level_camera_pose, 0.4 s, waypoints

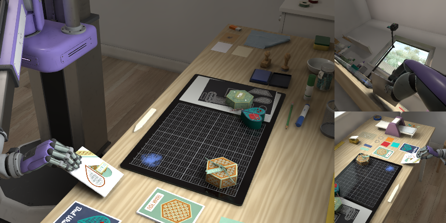R -230 721 843, 88 47 9, 47 -88 5, 0, tips 15 41 121, 21 56 121, 4 56 122, -13 54 119, -28 54 107. Camera 777, 1 55 83, 100 -2 0
R442680461588547509547412505000t500500500i500500500m500500500r500500500l500500500

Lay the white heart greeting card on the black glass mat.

R445671463588547509547412505000t501512495i499490497m501496499r500499500l500499500
